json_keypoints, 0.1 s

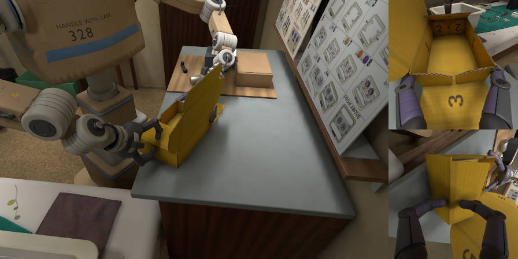R 476 -123 63, 3 74 -67, -11 67 74, 24, tips 0 -22 129, 0 18 128. L 444 76 43, 7 -88 -47, -100 -8 0, 126, tips 0 79 144, 0 -78 143. Base. Camera 844 -422 535, -46 58 -67, 78 62 1
{"right": {"points": [472.3, -211.6, 143.0, 478.1, -137.2, 46.6, 473.6, -108.1, 78.7], "thumb": [0.0, -21.8, 129.5], "index": [0.0, 18.3, 127.8]}, "left": {"points": [435.0, 181.6, 98.8, 370.8, 69.7, 43.2, 516.4, 81.8, 42.6], "thumb": [0.0, 78.8, 143.9], "index": [0.0, -78.5, 143.2]}, "base": [0.0, 0.0, 0.000]}

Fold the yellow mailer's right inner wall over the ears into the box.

{"right": {"points": [469.3, -196.6, 146.5, 477.0, -138.2, 39.0, 471.2, -99.7, 71.4], "thumb": [0.0, -22.3, 129.9], "index": [0.0, 25.3, 133.8]}, "left": {"points": [434.8, 181.4, 95.7, 371.8, 69.4, 39.5, 516.7, 82.1, 39.8], "thumb": [0.0, 38.5, 152.6], "index": [0.0, -36.1, 152.4]}}
